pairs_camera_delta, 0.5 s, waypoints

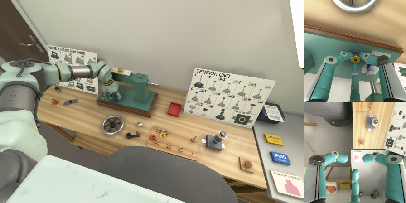R 412 110 289, 0 63 78, 72 -54 43, 40, tips 0 -28 133, 24 14 133, -24 14 133. L -243 -30 807, 3 53 85, -89 41 -22, 23, tips 0 20 147, 15 -8 147, -18 -11 147. Base. Head 16 51. Camera 691, 0 -63 -77

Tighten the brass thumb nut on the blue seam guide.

R: position x=+0 y=+0 z=+0 grip=+1 thumb thumb_x=+0 thumb_y=+0 thumb_z=+0 index index_x=+0 index_y=+0 index_z=+0 middle middle_x=+0 middle_y=+0 middle_z=-1 | L: position x=-1 y=+1 z=+0 rotation rx=-0.2 ry=+20.7 rz=+34.9 grip=-18 thumb thumb_x=+0 thumb_y=-11 thumb_z=-4 index index_x=-15 index_y=+8 index_z=-8 middle middle_x=+15 middle_y=+9 middle_z=-7 | base forward=+0 left=+0 turn_left=+0.0
